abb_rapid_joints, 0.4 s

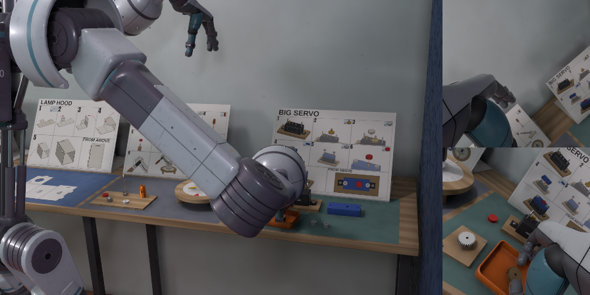R joints 6 54 -16 104 43 -46 11, 551 -415 18, 0 0 -100, 97 22 0, 17, tips 24 32 132, 26 82 135, 9 56 78. L joints 85 15 -58 109 43 -113 69, 636 -94 513, 0 0 -100, -100 0 0, 119, tips 21 14 152, 30 -130 154, 6 -130 154. Torso joints 553. Base. Camera -727 -1016 704, 80 51 -31, 52 -85 -5
T_ROB_R: MoveAbsJ [6.0,54.0,-15.7,104.4,43.1,-45.5,11.3], vmax, fine, tool0;
T_ROB_R: g_MoveTo 16.6;
T_ROB_R: Set_thumb [24.3,31.9,132.4];
T_ROB_R: Set_index [25.8,81.7,135.1];
T_ROB_R: Set_middle [8.7,56.1,78.4];
T_ROB_L: MoveAbsJ [85.3,15.1,-57.9,109.5,43.3,-113.4,69.2], vmax, fine, tool0;
T_ROB_L: g_MoveTo 119.0;
T_ROB_L: Set_thumb [21.4,13.5,151.9];
T_ROB_L: Set_index [29.9,-129.6,153.6];
T_ROB_L: Set_middle [5.8,-130.2,154.5];
Set_torso [553.1];
Set_base [0.0,0.0,0.0];

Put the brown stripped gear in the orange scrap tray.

T_ROB_R: MoveAbsJ [6.0,54.6,-15.3,105.3,43.4,-46.3,11.8], vmax, fine, tool0;
T_ROB_R: g_MoveTo 19.5;
T_ROB_R: Set_thumb [24.2,29.1,133.6];
T_ROB_R: Set_index [25.1,83.4,135.3];
T_ROB_R: Set_middle [8.7,54.1,93.4];
T_ROB_L: MoveAbsJ [85.4,15.1,-57.9,109.5,43.3,-113.5,69.2], vmax, fine, tool0;
Set_base [-0.1,-0.1,0.0];
